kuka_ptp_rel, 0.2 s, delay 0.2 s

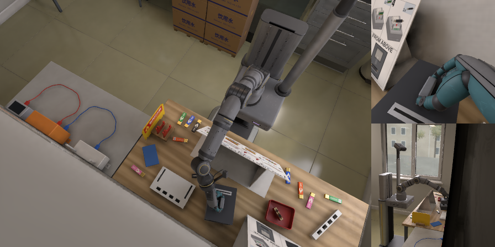R joints 8 51 8 63 48 49 -38, 645 115 145, -18 54 -82, 95 31 0, 25, tips 14 12 105, 12 62 105, 6 38 53. Torso joints 579. Base. Camera 786 12 1175, -35 -19 -92, -49 87 1

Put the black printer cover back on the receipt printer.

GRIP(10.4)
